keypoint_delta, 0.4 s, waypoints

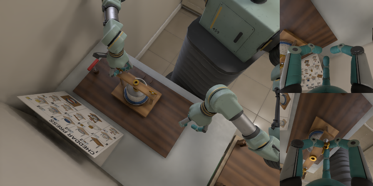R -96 829 421, -1 100 -3, 55 3 84, 11, tips 0 -15 132, 11 6 132, -11 6 131. L 208 831 165, -24 96 -16, 74 8 -67, 24, tips 0 20 132, 18 -11 132, -17 -10 132. Base. Camera 1031, 0 94 35, 100 0 0

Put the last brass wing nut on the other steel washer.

R500510501506500507494499488t500505497i497496498m504494496 L500500500504500497497500503t500500500i501500500m499500500 B500500500
